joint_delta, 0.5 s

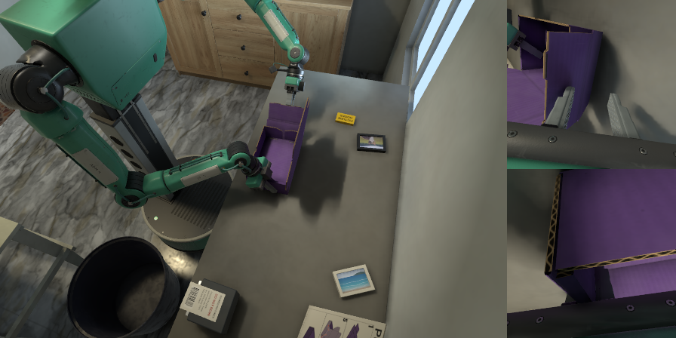R joints 16 6 -41 92 -3 -72 34, 582 -13 846, 53 9 -84, -17 99 0, 9. L joints 28 64 -57 97 113 -47 11, 503 301 911, 13 -72 -68, -11 67 -73, 45. Torso joints 798. Base. Camera 817 -454 1812, -30 43 -85, 89 45 -9

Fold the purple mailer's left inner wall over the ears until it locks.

R497501498502494508504495 L511454478510475557531529 T498 B500500500
